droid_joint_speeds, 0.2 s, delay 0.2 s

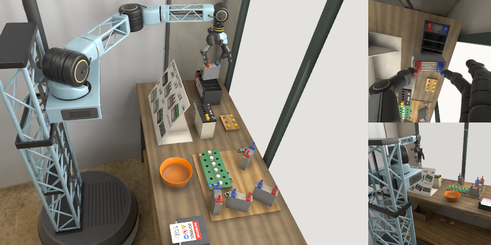R joints -60 89 -95 72 90 95 -20, 806 358 283, 0 -1 -100, 99 14 0, 66, tips 0 -47 176, 30 95 176, 0 43 178, -30 95 176. Torso joints 658. Base. Camera 257 -1061 1168, 20 70 -68, 98 -21 8

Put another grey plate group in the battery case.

[0.03, 0.03, 0.05, -0.20, -0.01, -0.06, 0.35, 0.66, 0.000, 0.000, 0.000, 0.000, 0.000, 0.000, 0.000, 0.000, 0.000, 0.000, 0.000, 0.000, 0.002, 0.000, 0.000, 0.00]
